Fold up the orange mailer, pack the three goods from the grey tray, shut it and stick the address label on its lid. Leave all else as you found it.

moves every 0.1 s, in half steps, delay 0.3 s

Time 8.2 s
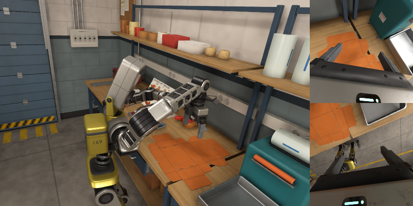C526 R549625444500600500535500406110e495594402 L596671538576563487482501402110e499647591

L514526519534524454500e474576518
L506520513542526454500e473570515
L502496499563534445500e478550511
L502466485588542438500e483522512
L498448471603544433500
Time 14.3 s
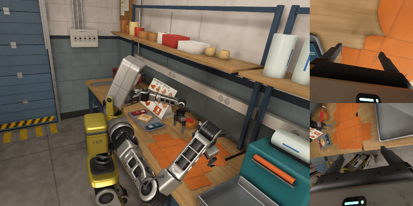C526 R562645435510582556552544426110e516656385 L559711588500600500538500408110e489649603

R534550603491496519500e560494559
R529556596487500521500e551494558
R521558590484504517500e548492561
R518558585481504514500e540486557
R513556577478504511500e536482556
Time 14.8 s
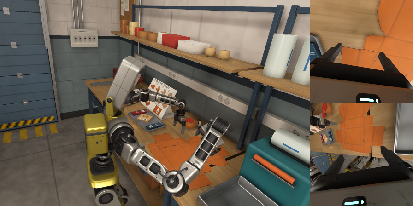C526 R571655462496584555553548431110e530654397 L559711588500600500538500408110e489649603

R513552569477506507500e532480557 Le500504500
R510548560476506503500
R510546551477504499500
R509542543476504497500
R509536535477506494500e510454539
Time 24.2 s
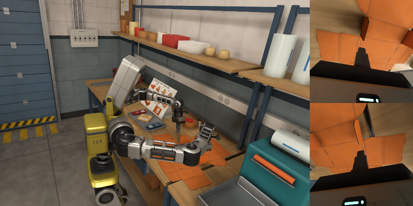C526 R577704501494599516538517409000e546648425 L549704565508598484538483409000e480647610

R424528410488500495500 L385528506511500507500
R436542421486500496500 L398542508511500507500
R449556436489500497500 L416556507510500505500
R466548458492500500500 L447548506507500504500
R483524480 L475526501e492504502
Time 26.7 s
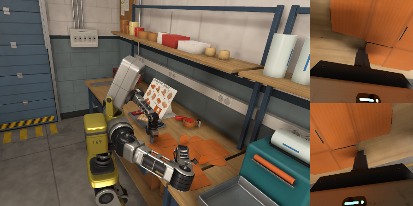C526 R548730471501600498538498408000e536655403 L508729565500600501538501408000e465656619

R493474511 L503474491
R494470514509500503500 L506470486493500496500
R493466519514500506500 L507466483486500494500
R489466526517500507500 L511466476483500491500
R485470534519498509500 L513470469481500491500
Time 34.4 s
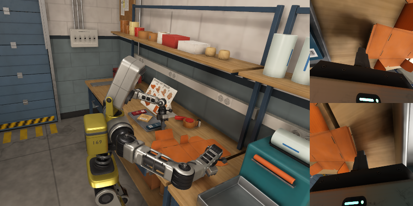C526 R578714473485593534536537414000e536655403 L531714585514593465535462414000e453655623

R479468548521500508500 L521468452478500490500
R482470543512500505500 L518470457488500495500
R477480553507500502500 L521480447493500498500
R473492563502500501500 L525492440
R483500541 L519500459
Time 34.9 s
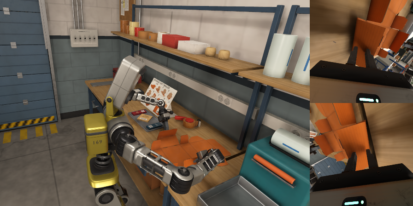C526 R572706487475576560530565430033e536658404 L537706571526575440529434430033e454657623

Re504496505 L506502486
R500500500
hold
R500502500
R497504505 L503502495
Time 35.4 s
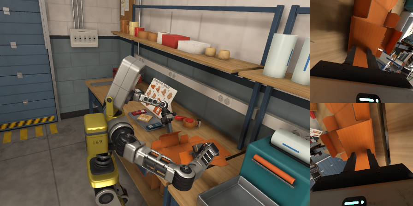C526 R568704497474575562529567431033e538657407 L541704562526574438529433432033e459658621

R488510529496500499500 L512510471504500501500
R479518553491500497500 L523518447509500503500
R475526560483500493500 L526526442517500507500e565486474
R479534548479500492500 L521536452521500513500e563480472
R495514512484498495500 L505516488516500510500
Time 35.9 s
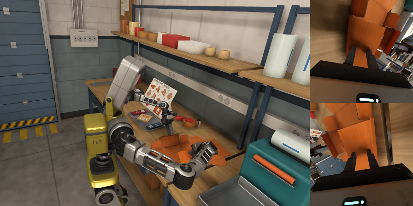C526 R566705502476577560530564429032e540657410 L543704556526576440529435430032e464657619

R511488476491500497500e498482492 L489490524510502505500
R519468459491500497500e495470485 L483466541509500503500
R518458457486500494500e494468487 L483456541514500506500
R515448462481500491500e496466495 L485448538519500509500e495478504
R511442469481502491500e498462501 L489442531519498509500e503458497
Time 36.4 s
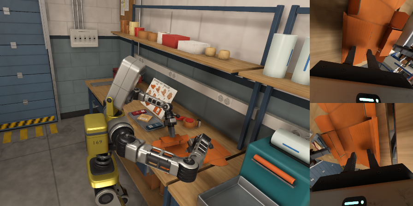C526 R565705505480585549532553422033e542654415 L544705554521584450532446422033e471653616

R496444480486508496500 L498446507511490509500
R476450489494518502500 L510448478503478510500
R461460489497538505500 L519468459497454518500
R453472489495554506540 L524486449495432525540
R446484489495562506540 L523510447496422528540
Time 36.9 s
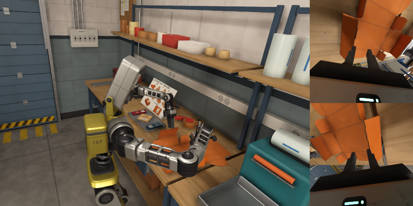C526 R566691496486592537531540414033e541645413 L542691560516591463541459418033e470644617

R444492488495564506540 L522526449496420528540e547478463
R443502486494564508500 L520540456496418528533
R446510487496564507500 L517548466496418528500
R448524489496566507500e491488492 L511558474496420528500
R454536487496566507500 L506562479496422526500
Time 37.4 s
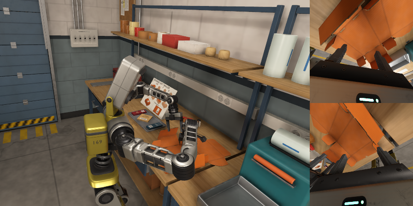C526 R552685493502593537482537409090e535641404 L548692547516594471589474464098e481637608

R463546488494564508500 L504562486496434522500
R474554491494564508500 L503562491496448516500
R483558493495562506500 L502562493499470509500
R492552494495556506500 L501556496
R497534497497536503500 L501536498e508514493
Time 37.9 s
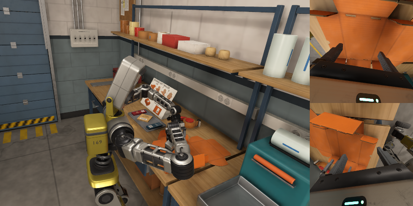C526 R540694490516595527430530435090e534639403 L550708540510597477595497531106e491639600

R499516498499516502500 L502516499e503502497
R499506498500506500500 L500504500
R500502500500502500500
hold
hold
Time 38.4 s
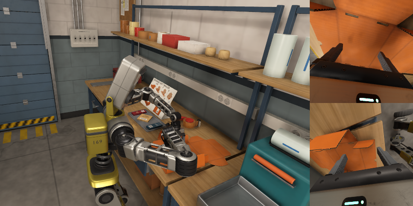C526 R539704489521596518411526463090e539641409 L550718540510597478592500539106e493644598

hold
R501532498501500498500 L500530500
R503564497 L499556498
R504576499503498495500 L499556498
R504568501504498493500e504532507 L502538499
R505542503e504518505 L500530500
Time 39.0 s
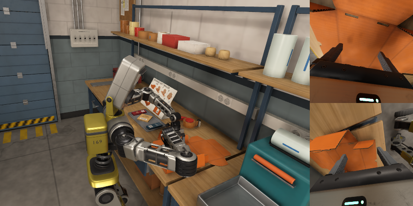C526 R539709489522596518411527463090e539645409 L550723540510597478592500539106e494647597

R510516505e503506503 L498528499500498500500
R512496505e501492504 L498530499
R512482505499500502500e501486502
R516476505496500507500
R519476509497500509500
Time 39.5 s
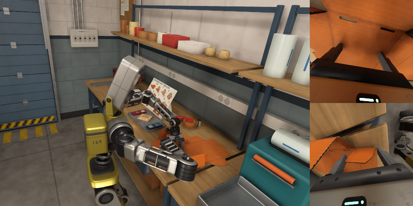C526 R540721489525595520413531462090e540649410 L550728540510597477592500539106e495650597

R522478510497500509500
R526478511496500507500 L498530499
R529478514497500505500
R532480515499502502500
R537484518499502502500
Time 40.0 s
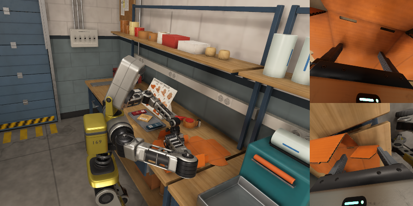C526 R544714491518597517411523461091e541645412 L550728540510597477592500539106e495650597

R539486519499500504500
R541490519499500504500
R544494520499500502500
R544500520
R544506520500500500500
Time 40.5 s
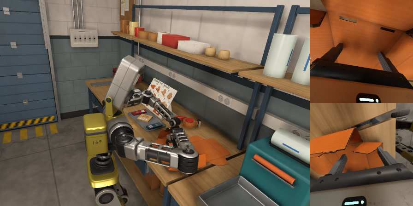C526 R550709495511598514409516461091e543643416 L551728540510597477592500540106e495650597

R541514519499502502500
R541518519499502502500
R536524516499500504500
R531528511497500505500
R526530509497500505500
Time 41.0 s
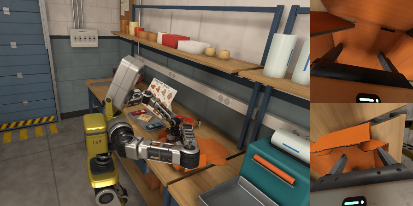C526 R559707499507599512409511461091e545643422 L551728540510597477592500540106e495650597

R521530506497500505500
R513530502497500503500
R506526498498500501500 L496524499500502500500
R501524498 L495488497498502499500
L495450497495502497500
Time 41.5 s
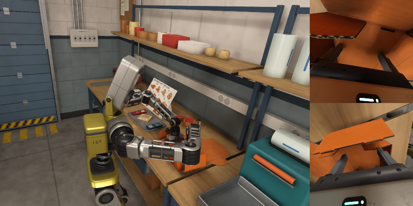C526 R566709502499600509408503461089e547644428 L551728540510597477592500540106e495650597

R498522494499500498500 L501446496
hold
hold
hold
hold
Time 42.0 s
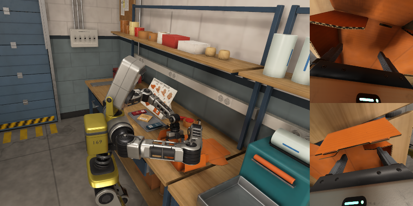C526 R567710503498600509408501461089e547645429 L550721539511596475592500539106e493647599

hold
L494458495496500499460
L484416490493500498460e477458520
L464410480491500497460e471450521
Re499500498 L444434469491500497487
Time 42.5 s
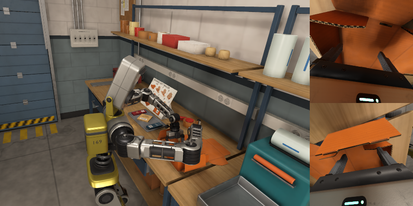C526 R567710503498600509408501461089e547645429 L549720539511596474592500539106e493647599

L433476464493500496500
L434516462493500498500
L462544466
R497522497 L494556473
L510562478498500501500
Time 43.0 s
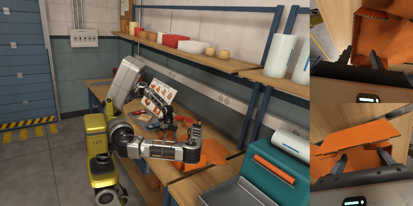C526 R567710502498600509408501461089e547644430 L536704532515593467592499539055e485637605

L511558480498500501460
L507538488500500500460
L503516495500500500460
L502504499500500500480
hold
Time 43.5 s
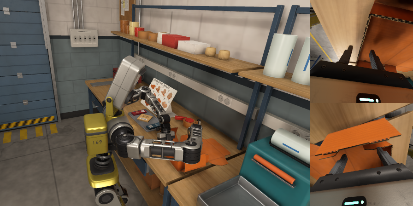C526 R567710503498600508408501461089e547644430 L535719525515593465592500539020e490645602

L502512499500500500500
R502510499 L502520499
R518488505498500499500 L502522499
R540466513493500498500
R559460522491500497500
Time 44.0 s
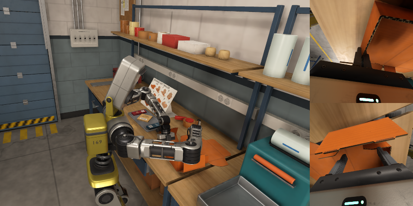C526 R566711502498600508408501461090e547644430 L535719525515593465592499539003e490645601

R569470527489500499500
R576484529489500499500
R578496528491500499500
R568514525491500499500
R557526522491500499500
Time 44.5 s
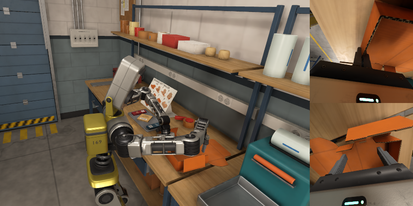C526 R580703507498600501408499461090e549642440 L535719525515593465592499539003e490645602

R538524514
R518514505498500499500
R508508500
hold
hold
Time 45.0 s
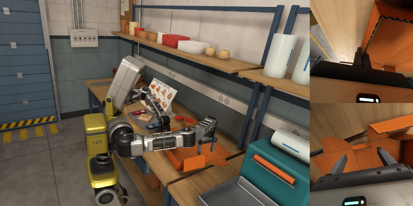C526 R594706512499600494408497461090e548646461 L535719525515593465592499539003e490645602

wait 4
R506504500
hold
hold
hold
R503534497495500504500
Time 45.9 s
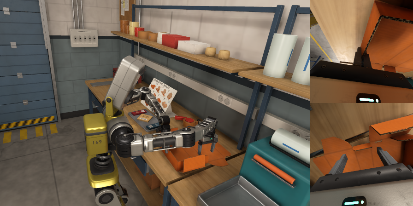C526 R594706512499600494408497461090e548646461 L535719525515593465592499539003e490645602

R504566493491500505500
R502580493490500503500
R501572496494500500500
R497548497498500499500
R493518496
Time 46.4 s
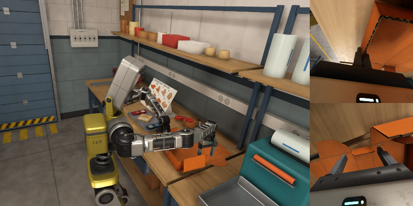C526 R594717511497599488408493461090e547652466 L535719525515593465592499539003e490645602

R493494496
R493482496
R490476495502500501500
R488474495505500503500
R483476493504502505500
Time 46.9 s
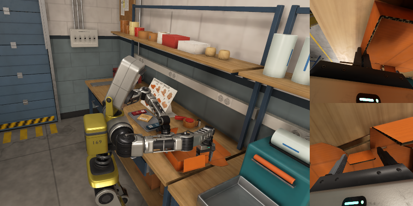C526 R592721510498599487408493461090e548653463 L535719525515593465592499539003e490645602

R479478492505502509494
R476478491505500511500
R474482491505500511491
R474486489505500509500
R469490489502500508500
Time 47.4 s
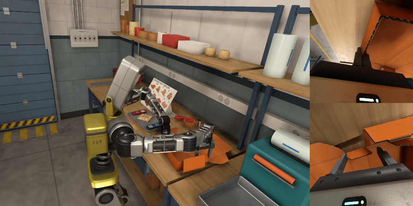C526 R589714509496600492408493462086e549649457 L534719525515592465592500538003e490645602

R465494488
R463496488
R460502487e498486473
R460508485e498490473
R460514485499500504500
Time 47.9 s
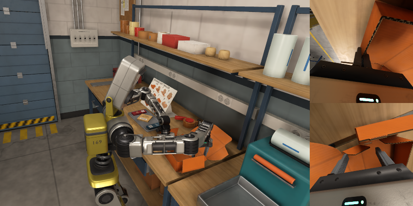C526 R581709506493600496408492462081e549646446 L534719524514592465593500537003e490645602

R462520485499500504500
R466526485499500502500
R471532486500500500500
R475534487500500500500
R479536487500498500500
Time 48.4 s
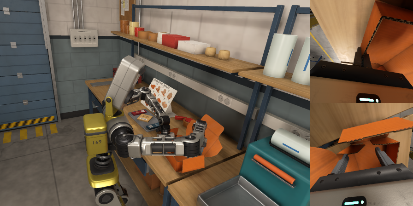C526 R572707503497600498408496462080e549643438 L534719524515592465593500537003e490645602

R484538490
R487540491497500509500
R492538494
R496536495
hold
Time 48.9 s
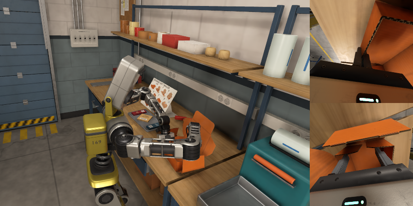C526 R567709502502600500408502462078e548643433 L534719524515592465593499537003e490645601

hold
R505538496497500509492
R505540496497500509484 L507520502501496502527
R504540499 L509510501
R502532501 L510486499
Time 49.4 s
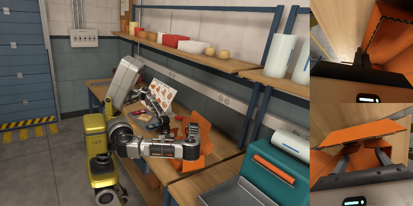C526 R566710501502600500408502462078e548643433 L534719524515592465593499538003e490645601

L503456510500500500500
L496442520e475462520
L493436525
L492436528500502500520
L481428541501512496500
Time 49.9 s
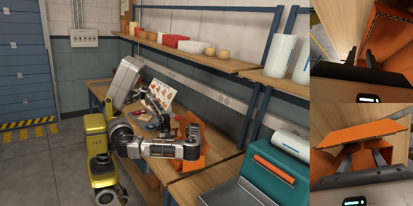C526 R566711502500600499407500462060e548643434 L534713527515593465592499539030e488641603

L468424558503528489500
L467432577506550477500
L474446592508568466500
L482462604510576464500
L487478609510578464500e406524535
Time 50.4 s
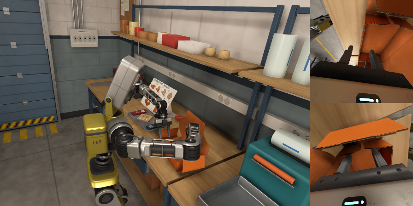C526 R566711502500600499407500462059e548643434 L528694537517592464597492524050e476635611

L498496609510578464500e418536527
L508512608508576464500e441554518
L518538601508576464500e466558511
L529560587510574464500
L538578557508558470500
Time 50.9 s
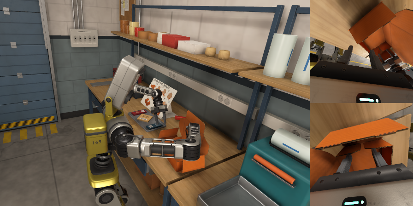C526 R566711502500600499407500462059e548643434 L524687568522587457575457451050e448645624

L544586526507538481500
L534564508505520490500
L520532502503508495500
R504532499499498504500 L509512501
hold
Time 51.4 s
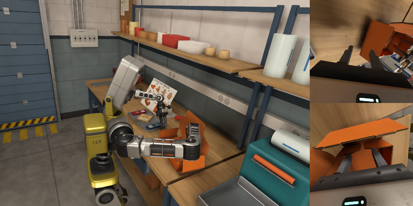C526 R566711502500600499407500462059e548643434 L532705582520585451534447422050e451655624

hold
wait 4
L509504501
L509506501
hold
hold
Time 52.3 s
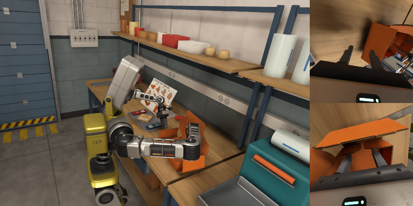C526 R566711502500600499407500462059e548643434 L532706582521585452533447422050e451655623

L506506498500502500500
L515528487500504500500
L523544472501506502505
L523524466503504503500
L520494464503502503505
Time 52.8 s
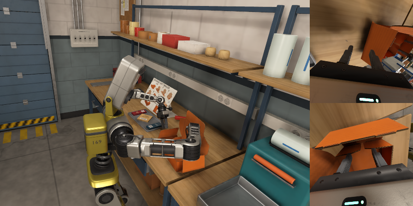C526 R566711502500600499408500462059e548643434 L533706582521585452532447421050e452655623

L521482460500500500500e525490492
L522488456495500497500e525494492
L525496451491500497500e523498493
L525502446491500499500e528508489
L525506451493500498500e528510487
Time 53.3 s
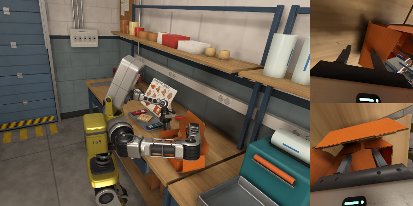C526 R566711502500600499408500462060e548643434 L538709571519586452530448420060e461656621

L521510458e526508488
L515512468505500503500e529500487
L513512475514500506490e533488486
L511510482522500510500
L509512489531500513490
